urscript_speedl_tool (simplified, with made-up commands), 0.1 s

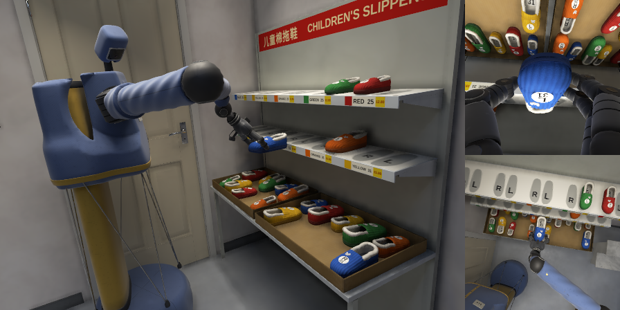R 104 322 1366, 60 75 29, -44 0 90, 80, tips 0 -52 177, 15 51 178, -15 50 178. Base. Camera 729, -2 26 97, 100 9 0

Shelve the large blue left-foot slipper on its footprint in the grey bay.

speedl(in_tool([-0.140, -0.076, 0.006, 0.03, 0.00, 0.07]), a=5)
rq_move(146)
set_thumb([0.000, 0.000, 0.000])
set_index([0.000, 0.000, 0.000])
set_middle([0.000, 0.000, 0.000])
set_base([0.000, 0.000, 0.00])
